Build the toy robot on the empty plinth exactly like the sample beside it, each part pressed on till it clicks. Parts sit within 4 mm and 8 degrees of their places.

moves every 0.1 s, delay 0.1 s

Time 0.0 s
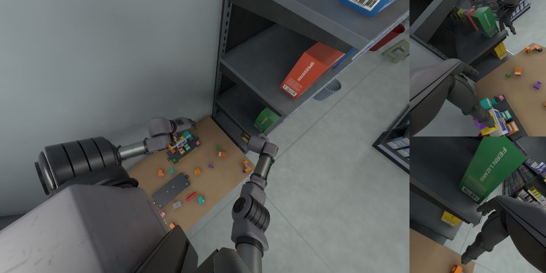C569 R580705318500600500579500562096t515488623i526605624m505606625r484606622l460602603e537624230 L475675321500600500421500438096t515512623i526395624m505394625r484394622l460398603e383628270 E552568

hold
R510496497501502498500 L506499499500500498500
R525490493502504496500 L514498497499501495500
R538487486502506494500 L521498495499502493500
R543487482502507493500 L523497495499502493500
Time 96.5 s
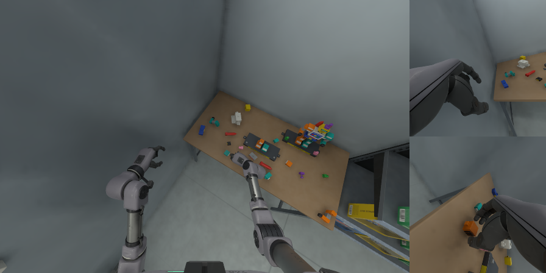C566 R559739310522587545410500544035t515522624i523572625m505572626r489540566l473538560e559653214 L447663294529591530492533406031t515486625i523422626m505456574r489460566l473462560e439650180 E500566

Rt500504500i500495500m500494500
Rt500504500i500496500m500494500
Rt500504500i500495500m500494500
R502503498t500504500i500495500m500494500
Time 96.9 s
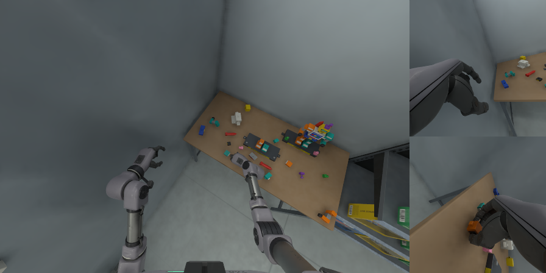C566 R558740310522586545410500544025t515526624i522568625m505565626r489540566l473538560e559652214 L447663294529591530492533406031t515486625i523422626m505456574r489460566l473462560e439650180 E500566

Rt500499500i500495500m500499499
Ri499494500
R502502498i499494500
R502494498i499493500
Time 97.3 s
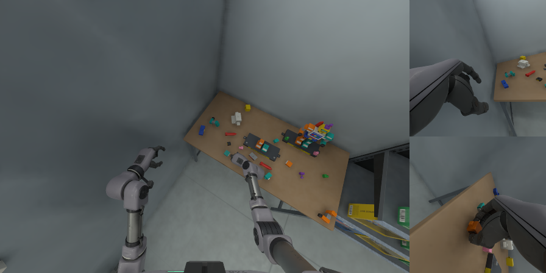C566 R558740310522586545410499544025t515525625i522564626m505564625r489540566l473538560e559653214 L447663294529591530492533406031t515486625i523422626m505456574r489460566l473462560e439650180 E500566

R501484498499501501500t500506499i500497499m500498500
R495472499497505507500t501512498i500496498m500496499r500500498l500500498
R489467499494509513500i500497498r500500497
R485468500491512517500t501509498m500497499r500500497l500500497
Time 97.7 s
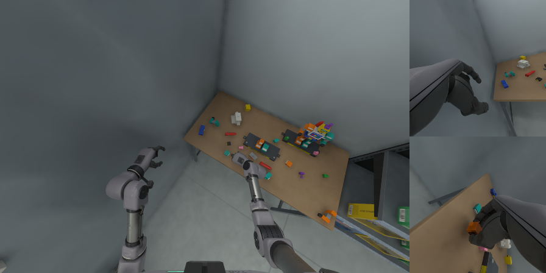C566 R557732310518589542412495548022t515526625i522563626m505563625r489540565l473538558e559653209 L447663294529591530492533406031t515486625i523422626m505456574r489460566l473462560e439650180 E500566

R484472500490513520500t501509497i500494498r500500497
R484474500490514521500t501511497m500496498r500500497l500500498
R484475498489514521500m500495498r500500497l500500498
R484476498489514521500t501513497i499493498r500500497l500500498
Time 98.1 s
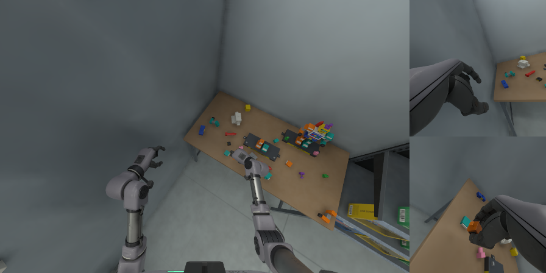C566 R550721309498596527427481565022t515526624i522563626m505563625r489540561l473538556e559653206 L447663294529591530492533406031t515486625i523422626m505456574r489460566l473462560e439650180 E500566

R484475499490514521500t501514497i499492498m500494498r500501497l500500498
R484475499490514521500t501513497i499493498m500495498l500501498
R485478499490512520500t502514497i499492498m500494498r500501498l500501498
R490487499494508513500t502513497i499493498m500495498r500501498l500501498
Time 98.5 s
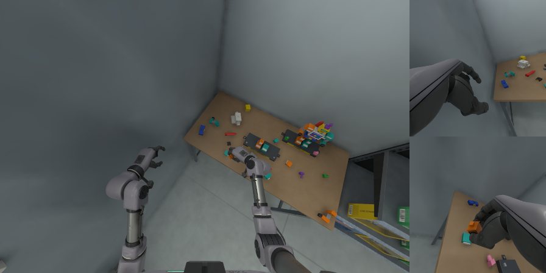C566 R542711308474595515448473581021t515527624i522563626m505563625r488541558l473538553e559653204 L447663294529591530492533406031t515486625i523422626m505456574r489460566l473462560e439650180 E500566

R497495500498503505500t501511497
Rt501510498i500494498m500496498r500501499l500501499
hold
R500500500r500501500l500501499
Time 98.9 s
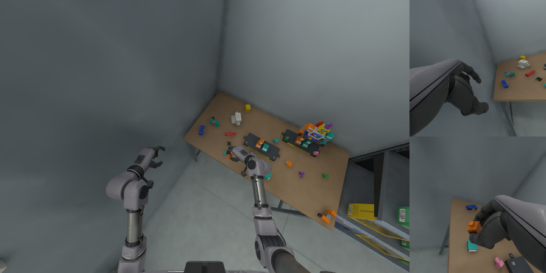C566 R540708308467593513454472585022t515526624i522563626m505563625r488542556l472539551e559653204 L447663294529591530492533406031t515486625i523422626m505456574r489460566l473462560e439650180 E500566

hold
B503500497
B511499487
B523498472
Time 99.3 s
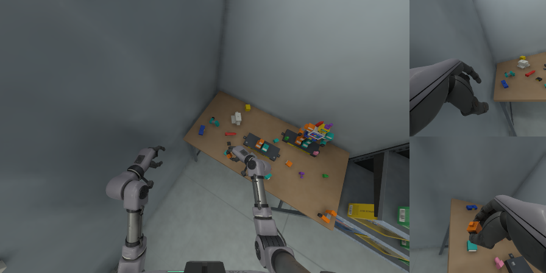C566 R540708307467593513454472584022t515526624i522563625m505563625r488543556l472540551e559653204 L447663294529591529492533406031t515486625i523422626m505456574r489460566l473462560e439650180 E500566

B536497457
B546496445
B554495435
B559493429
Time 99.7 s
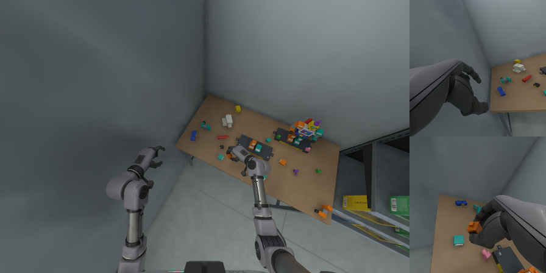C566 R540708308467593513454472584022t515526624i522563625m505563625r488543556l472540550e560653205 L447663294529591530492533406031t515486625i523422626m505456574r489460566l473462560e439650184 E500566

B562492424
B562493424
B561493425
B556494432
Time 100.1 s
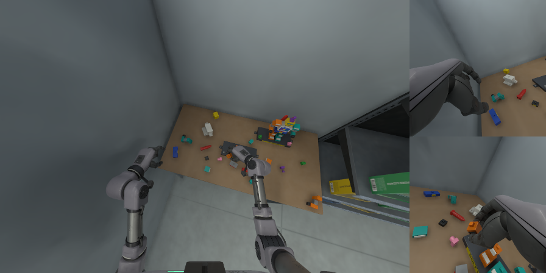C566 R540708307467593513454472584022t515526624i522563625m505563625r488543556l472540550e560653205 L447663294529591529492533406031t515486625i523422626m505456574r489460566l473462560e439650185 E500566

B549495441
B541496450
B530497463
B517498478
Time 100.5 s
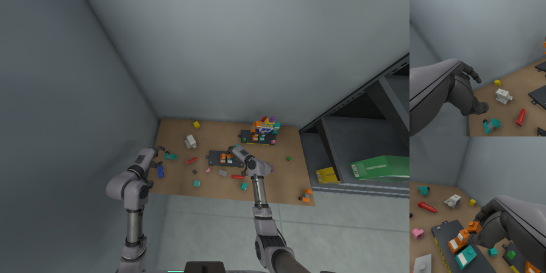C566 R540708308467593513454472584022t515526624i522563625m505563625r488543556l472540550e560653204 L447663294529591529492533406031t515486625i523422626m505456574r489460566l473462560e439650180 E500566

hold
hold
hold
hold
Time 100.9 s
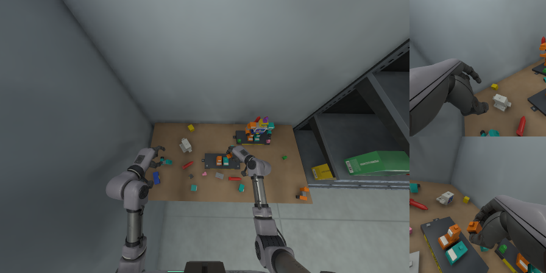C566 R540709307467593513454472584022t515526624i522563625m505563625r488543556l472540550e559653204 L447663294529591529492533406031t515486625i523422626m505456574r489460566l473462560e439650180 E500566

hold
hold
R495501501494505509500
R491503502488510519500
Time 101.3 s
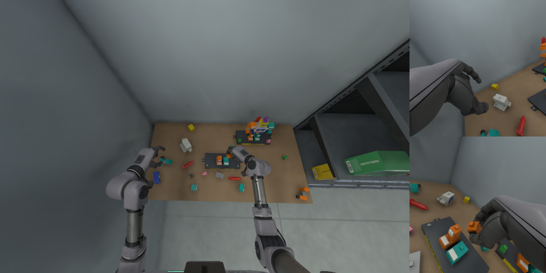C566 R540708307467593513454472584022t515526624i522563625m505563625r488543556l472540550e559653204 L447663294529591530492533406031t515486625i523422626m505456574r489460566l473462560e439650180 E500566

R489504503485512524500
R489504502485512524500
R488504502485512524500
R488505501486511523500
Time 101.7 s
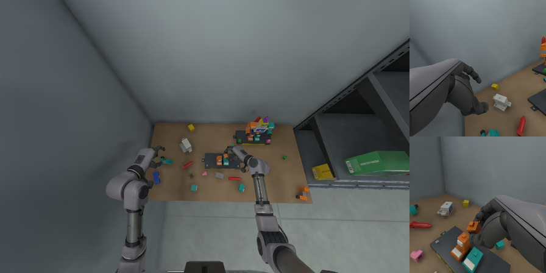C566 R534709308438578503479480596022t515526624i522563625m505563625r488543556l472540550e562653208 L447663294529591530492533406031t515486625i523422626m505456574r489460566l473462560e439650180 E500566

R489506501486511523500
R489508501486512522500t502511497m500496499
R491512501489509516500
R494517500494505510500
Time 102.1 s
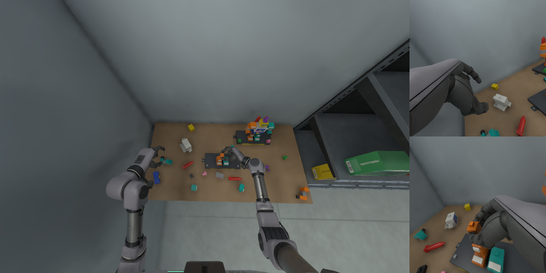C566 R529711309418558501497494600022t515526624i522563625m505563625r488543556l472540550e563653210 L447663294529591530492533406031t515486625i523422626m505456574r489460566l473462560e439650180 E500566

R498515500
R501511500499501501500
hold
R500502500
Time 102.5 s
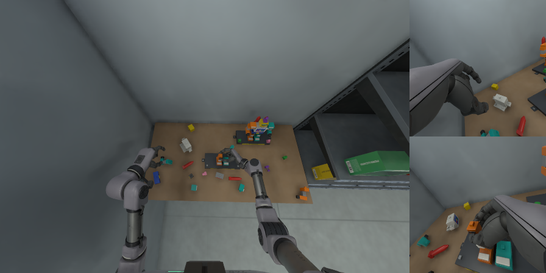C566 R528717309413550502502500600022t516526624i522563625m505563625r488543556l472540550e563652214 L447663294529591530492533406031t515486625i523422626m505456574r489460566l473462560e439650180 E500566

hold
hold
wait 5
R500502499502500497500
R500503499504500495500
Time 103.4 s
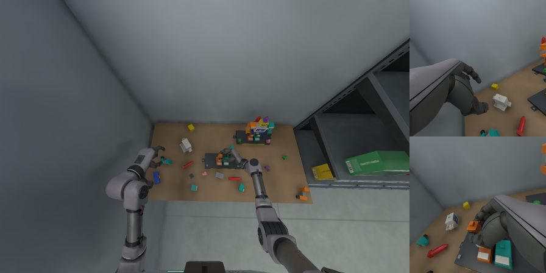C566 R528717309414551502502500600022t516526624i522563625m505563625r488543556l472540550e563652214 L447663294529591530492533406031t515486625i523422626m505456574r489460566l473462560e439650180 E500566

R499504499503500496500
R500504499
R500504499
R500504500
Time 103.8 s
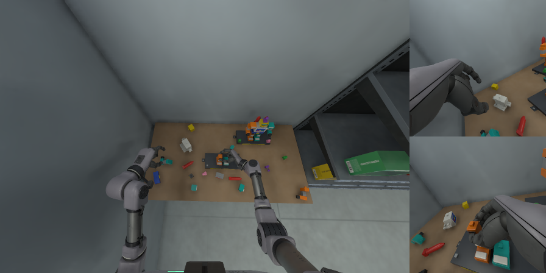C566 R528719308416555504502496600022t516526624i522563625m505563625r488543556l472540550e562652213 L447663294529591530492533406031t515486625i523422626m505456574r489460566l473462560e439650180 E500566

R500504500
R500504500t500511498
hold
R500502500
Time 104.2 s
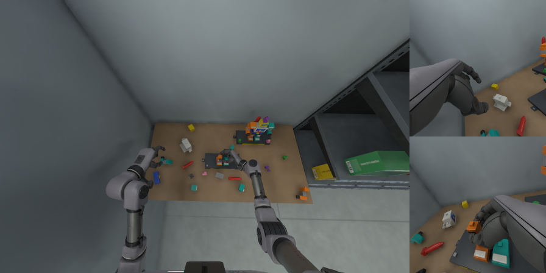C566 R528720308416555504502496600022t515527624i522563625m505563625r488543556l472540550e562652214 L447663294529591530492533406031t515486625i523422626m505456574r489460566l473462560e439650180 E500566

hold
hold
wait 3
Rt501505499i500497499m500498499
Rt500499500i500499500m500499500
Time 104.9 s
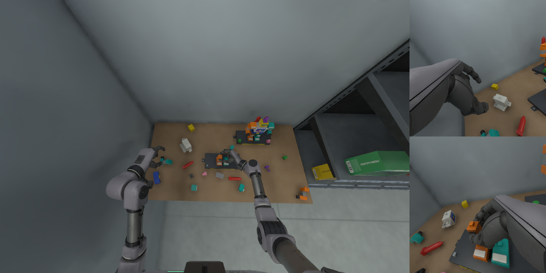C566 R528721308416555504502496600022t515526624i522563625m505563625r488543556l472540550e563652215 L447663294529591530492533406031t515486625i523422626m505456574r489460566l473462560e439650180 E500566

Ri500501500m500501500
hold
Rt500499500i500501500m500501500
Ri500501500m500502500
Rt500495500i501505500m500505500
Rt500497500i501506500m500505500r500498504l500499504
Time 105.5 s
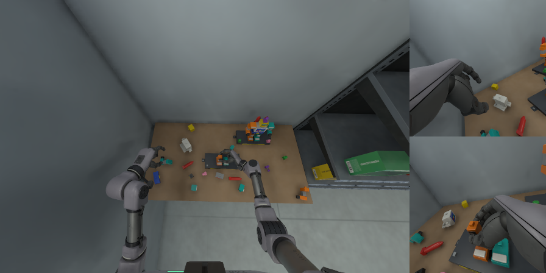C566 R528721308416555504502496600026t515524625i522565626m505566625r488543556l472540550e563652215 L447663294529591530492533406031t515486625i523422626m505456574r489460566l473462560e439650180 E500566

Rt500499500m500504500r500497506l500499505
Rt500501500r500497507l500499505
R500493500t500499500i500502500m500503500r500499506l500499504
R500480500i500502500m500503500l500499504
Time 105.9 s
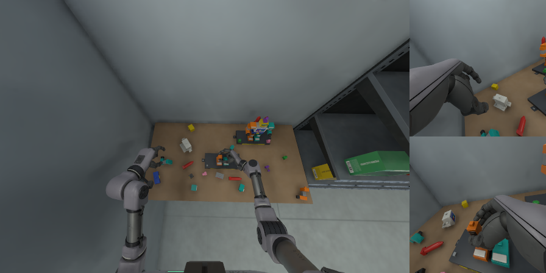C566 R528720308416555504502496600034t515522625i523571626m505571625r489540564l473538556e562652214 L447663294529591530492533406031t515486625i523422626m505456574r489460566l473462560e439650180 E500566

R500472498501495497500
R500474494502487492500r500500501
R500482493502483490500
R500491493501484491500
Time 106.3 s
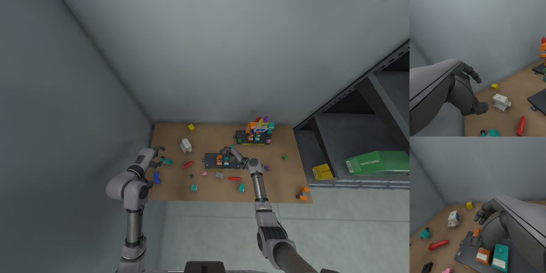C566 R528710306422562493487495599037t515521625i523573626m505573625r489540566l473538559e562653210 L447663294529591530492533406031t515486625i523422626m505456574r489460566l473462560e439650180 E500566

R500496494501486492500
R500498495501487493500
R499497495502488493500
R499497494502487493500
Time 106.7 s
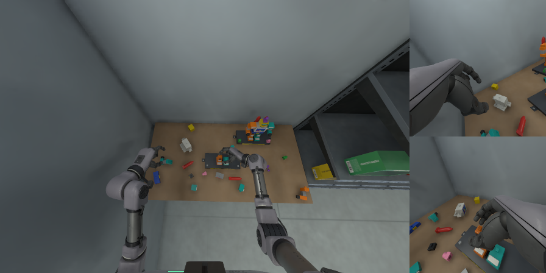C566 R528709303432571481468495595037t515521625i523573626m505573625r489540566l473538559e562652213 L447663294529591530492533406031t515486625i523422626m505456574r489460566l473462560e439650180 E500566

R499498495501489494500
R500499498
hold
hold
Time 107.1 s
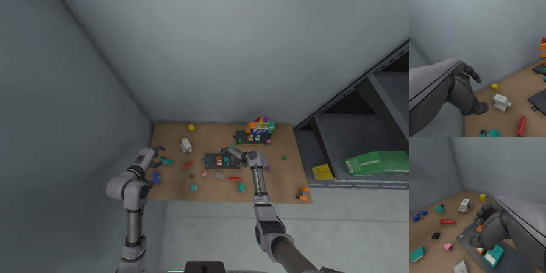C566 R528709302438574475459496591037t515521625i523573626m505573625r489540566l473538559e561652215 L447663294529591530492533406031t515486625i523422626m505456574r489460566l473462560e439650180 E500566

hold
hold
R500504500
R501508500500500499500
R501509499
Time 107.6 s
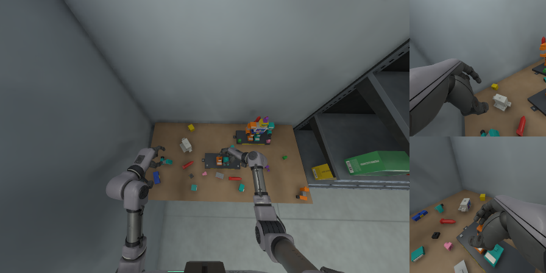C566 R528710301438574475459497591037t515521625i523573626m505573625r489540566l473538559e561652215 L447663294529591530492533406031t515486625i523422626m505456574r489460566l473462560e439650180 E500566

R500508498499500500500
R500509497498500499500
R500512495497500499500
R500514492496500498500m500503503
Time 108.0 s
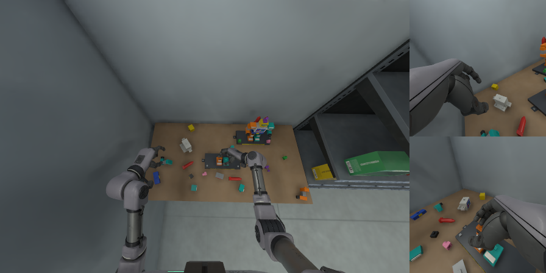C566 R528712302438574475459497591036t515521625i523573626m505571623r489540566l473538559e561652216 L447663294529591530492533406031t515486625i523422626m505456574r489460566l473462560e439650180 E500566

R501517490495500498500m500504504
R502519488495500498500
R503521487495500497500m500506505
R503521486494500497500m500507506
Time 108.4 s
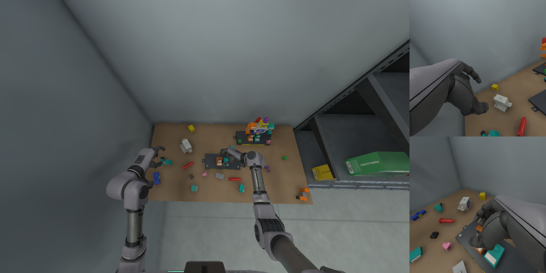C566 R528712302438574474459497591035t515521625i523573626m505569621r489540566l473538559e560652216 L447663294529591530492533406031t515486625i523422626m505456574r489460566l473462560e439650179 E500566

Rm500508507
R504515488496500498500m500510508
R504509491498500498500m500511509
R503503494499500499500m500511508
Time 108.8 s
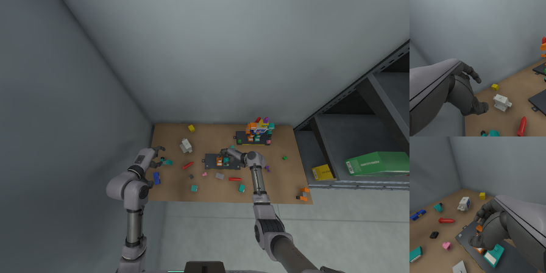C566 R528711302438574475459497591036t515521625i523573626m505571624r489540566l473538559e561652216 L447663294529591530492533406031t515486625i523422626m505456574r489460566l473462560e439650180 E500566

R501499497499500500500m500511507
R499495498499500500500m500510504
R497493500
R497494501m500500499
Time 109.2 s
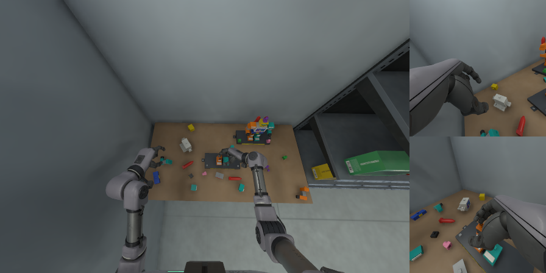C566 R529710301438575476459496591041t515521625i523573626m505580630r489540566l473538559e561652215 L447663294529591530492533406031t515486625i523422626m505456574r489460566l473462560e439650180 E500566

Rm500493496
Rm500493496
Rm500495497
hold
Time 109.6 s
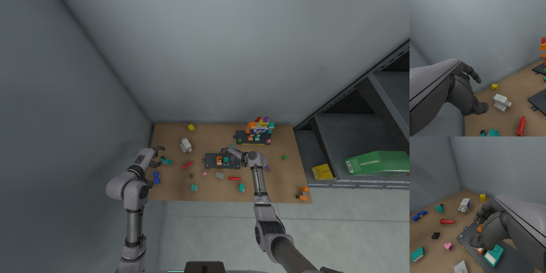C566 R528709302438574475459497591038t515520625i523573626m505573626r489540566l473538559e561652215 L447663294529591530492533406031t515486625i523422626m505456574r489460566l473462560e439650180 E500566

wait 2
R509504488507495493500t500497500i500503500m500503500
R517508476515489485500t500494500i501506500m500506500
R521511468518487481500
R521511469519487481500
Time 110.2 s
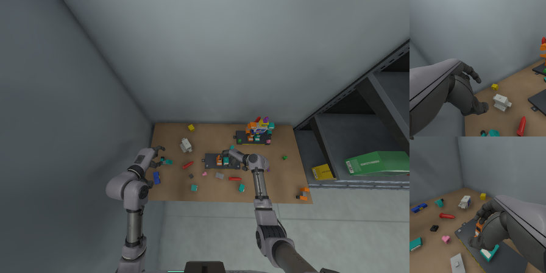C566 R532710297448583479452492588043t515518625i523576626m505576626r489540566l473538559e561653210 L447663294529591530492533406031t515486625i523422626m505456574r489460566l473462560e439650180 E500566

R521511469519487481500
R521511468518487481500
R520512469517487482500
R521512469518487481500
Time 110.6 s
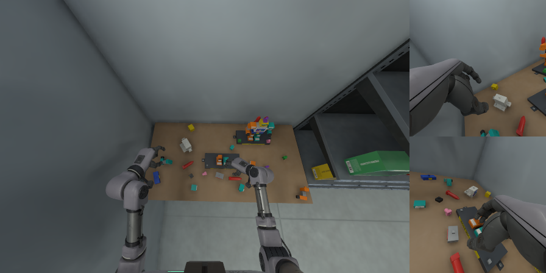C566 R543716283478598498432486572049t515515625i523579626m505579626r489540566l473538559e562652189 L447663294529591529492533406031t515486625i523422626m505456574r489460566l473462560e439650180 E500566

R522512469518487481500
R521513468518487482500
R521513469518487482500
R521514469518488482500
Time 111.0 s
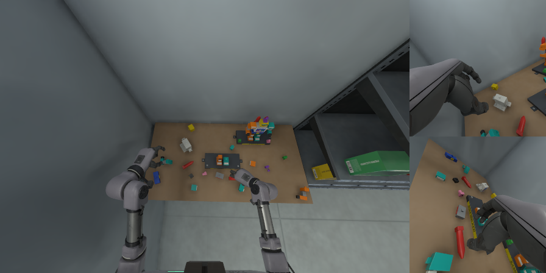C566 R553721271503597522417490555049t515515625i523579626m505579626r489540566l473538559e563648173 L447663294529591529492533406031t515486625i523422626m505456574r489460566l473462560e439650180 E500566

R519516472517489483500
R516518476514491486500
R511517486508494491500
R505514495503497496500
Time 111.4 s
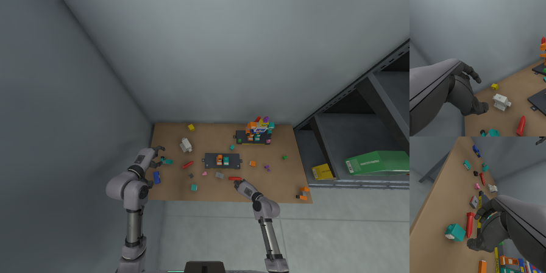C566 R561727261519588544409499541049t515515625i523579626m505579626r489540566l473538559e566643163 L447663294529591529492533406031t515486625i523422626m505456574r489460566l473462560e439650180 E500566

R501508500
hold
R500500500500500500500
hold
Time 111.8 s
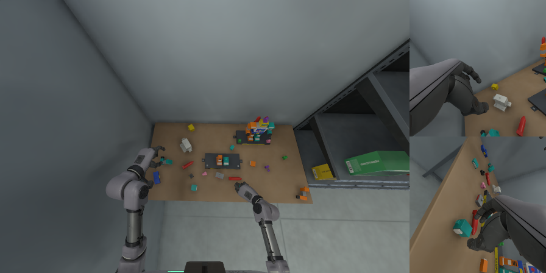C566 R561730261520587546408500539049t515515625i523579626m505579626r489540566l473538559e566644164 L447663294529591530492533406031t515486625i523422626m505456574r489460566l473462560e439650180 E500566

hold
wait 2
R498513496
R497525494501499500500t500504500i500498500m500498500
R498526495t500507500i499494500m500494500
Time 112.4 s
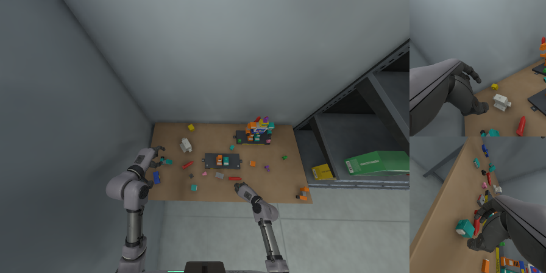C566 R561735259519586546408500539048t515515625i523579626m505579626r489540566l473538559e565645165 L447663294529591530492533406031t515486625i523422626m505456574r489460566l473462560e439650180 E500566

R500519498
R500511499t500505500i499494500m500494500
Rt500504500i499494500m500494500
Rt500504500i499494500m500494500
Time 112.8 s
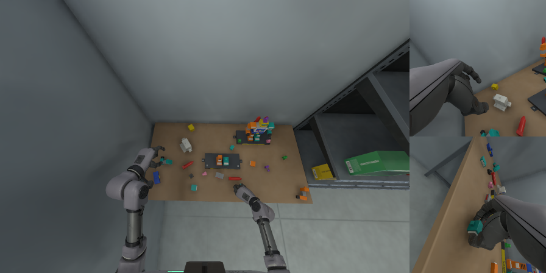C566 R560740259519586547408500538033t515523625i523571626m505571626r489540566l473538559e565646168 L447663294529591530492533406031t515486625i523422626m505456574r489460566l473462560e439650180 E500566

Rt500504500i499493500m500494500
Rt500501499i500498499m500499499
Rt501507498i500496498m500497498r500500499
Rt501514497i500495498m500496498r500500497l500500497
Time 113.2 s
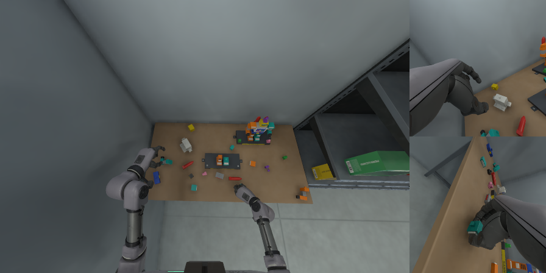C566 R560740259519586547408500538031t515522625i522568626m505568625r489540566l473538559e565646168 L447663294529591530492533406031t515486625i523422626m505456574r489460566l473462560e439650180 E500566

R500498500t501514497i500494499m500495498
R500488501499500501500t501511498i500495499m500496499r500500497
R499478503498501503500t501510498r500500497l500500498
R496475512494506509500i500494499l500500498
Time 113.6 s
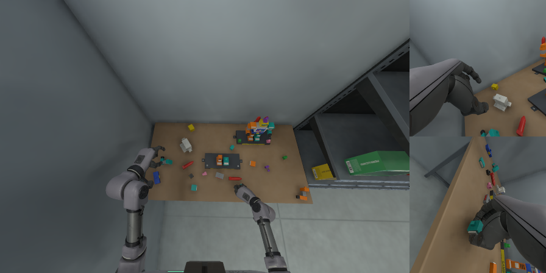C566 R560737259518587546408499538029t515524624i522568625m505568625r489540562l473538556e566645167 L447663294529591530492533406031t515486625i523422626m505456574r489460566l473462560e439650180 E500566

R492479523489511516500r500500497l500500498
R490484530486515521500
R491488532485516523500r500501497l500501498
R491490530485516523500
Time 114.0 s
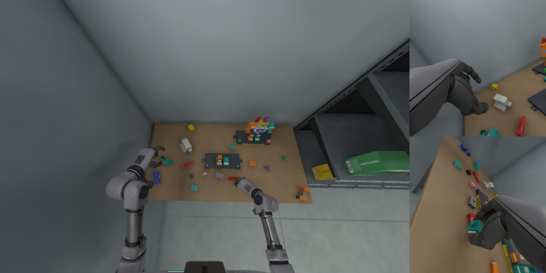C566 R556729269500596527419484557029t515524624i522568626m505568625r489540558l473538554e568648174 L447663294529591530492533406031t515486625i523422626m505456574r489460566l473462560e439650180 E500566

R491490530485516523500
R490491530485516524500r500501499l500501498
R491492529485515523500
R491492529485515523500
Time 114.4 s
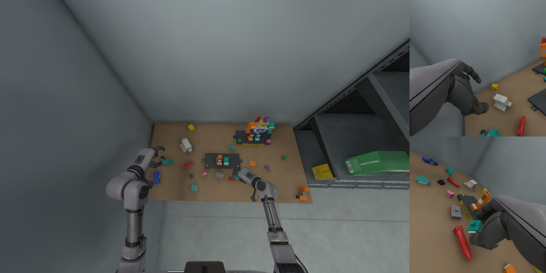C566 R551725281471595509442475577029t515524624i522568626m505568625r488542557l472539551e572650187 L447663294529591530492533406031t515486625i523422626m505456574r489460566l473462560e439650180 E500566

R491492529485515523500r500502499l500501499
R491493529485516523500
R491493529485516522500
R490494528486515522500
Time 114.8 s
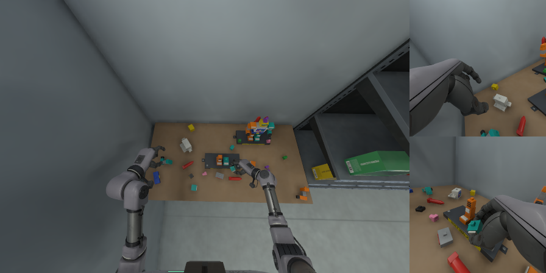C566 R546722293442582499469479593029t515524624i522568626m505568625r488543556l472540550e573652200 L447663294529591530492533406031t515486625i523422626m505456574r489460566l473462560e439650180 E500566

R490494528486516523500
R491494527485516523500
R491496525486515521500
R492504519489511516500
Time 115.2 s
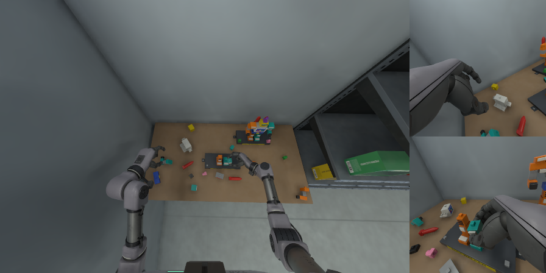C566 R542719303421561500493491599029t515524624i522568626m505568625r488543556l472540550e573651209 L447663294529591530492533406031t515486625i523422626m505456574r489460566l473462560e439650180 E500566

R495512512493507510500
R498514506497503505500
R499511502
hold
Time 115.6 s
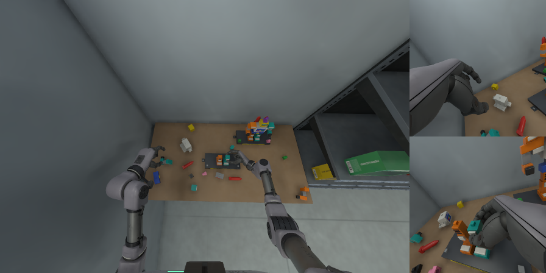C566 R540723308413550502502500600029t515524624i522568626m505568625r488543556l472540550e572650220 L447663294529591530492533406031t515486625i523422626m505456574r489460566l473462560e439650180 E500566

R500502500
hold
hold
hold
hold
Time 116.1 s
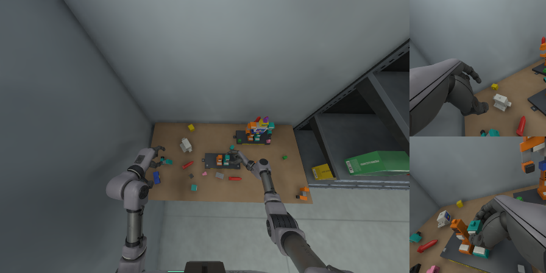C566 R540724308414550502502500600029t515524624i522568626m505568625r488543556l472540550e572650220 L447663294529591530492533406031t515486625i523422626m505456574r489460566l473462560e439650180 E500566

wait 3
R499503499501501500500
R498505498501502500500
R498505499501501501500
R499504499
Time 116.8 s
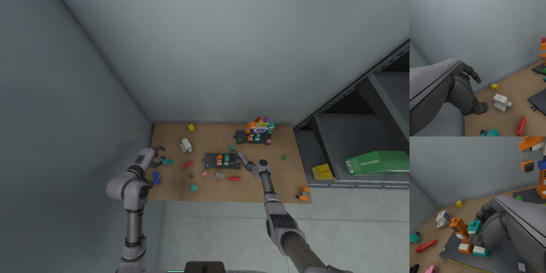C566 R539725307414550504504499600029t515524624i522568626m505568625r488543556l472540550e572650220 L447663294529591530492533406031t515486625i523422626m505456574r489460566l473462560e439650180 E500566

R501503501
R501503500
R500504500
R500504500
